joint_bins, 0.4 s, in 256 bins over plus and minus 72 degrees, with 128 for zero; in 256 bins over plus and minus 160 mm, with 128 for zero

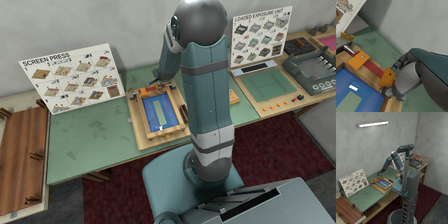R joints 2 28 126 -11 2, 557 0 84, 0 2 -100, 100 -6 0, 32, tips 15 14 124, 15 77 125, 6 44 66. Torso joints 695. Base. Camera 3 149 766, 47 -18 -87, -35 -94 0

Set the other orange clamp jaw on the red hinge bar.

131 131 125 129 129 44 128 128 128 128 128 128 128 128 128 128 128 128 128
